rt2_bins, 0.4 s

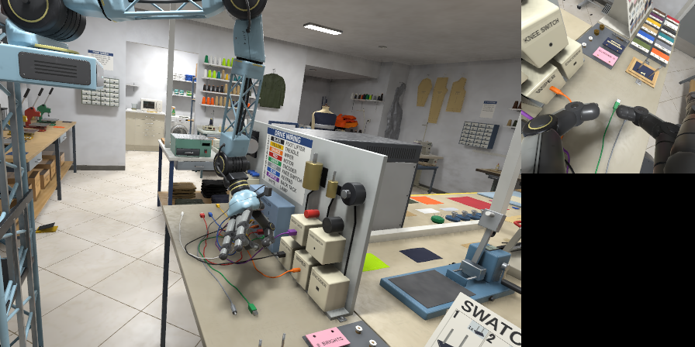R 595 -301 159, 19 -65 -74, -89 -44 16, 25, tips 0 -25 158, 30 125 157, 0 23 160, -30 123 158. Base. Camera 230 -982 565, 43 87 -24, 90 -41 11

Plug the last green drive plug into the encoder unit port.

0 115 114 100 122 128 71 214 128 128 128 128 128 128 128 128 128 128 128 128 128 128 128
